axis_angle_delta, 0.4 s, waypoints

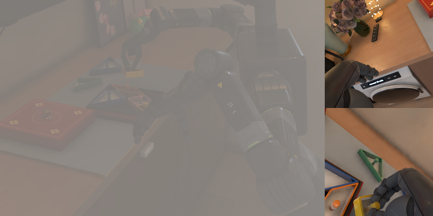R 490 -411 124, 2 0 -100, 96 -28 2, 5, tips 16 37 124, 24 58 125, 7 57 125, -10 41 58, -22 41 52. L 325 376 242, 0 0 -100, -100 0 0, 96, tips 15 12 123, 21 -106 124, 4 -106 125, -13 -107 122, -28 -104 102. Base. Camera 281 1496 837, 4 -91 -42, -100 -6 4

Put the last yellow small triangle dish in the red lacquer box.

right position: -0.8 8.8 -0.4; rotation: 0.15 -0.29 0.94 2.5; gripper: 0.0; thumb: 0.0 1.1 -0.4; index: -0.1 -0.5 -0.2; middle: 0.0 -0.6 -0.3; ring: -0.1 0.1 -0.1; little: 0.0 0.1 -0.1
left position: 0.0 0.0 0.0
base: 0.0 0.0 0.0
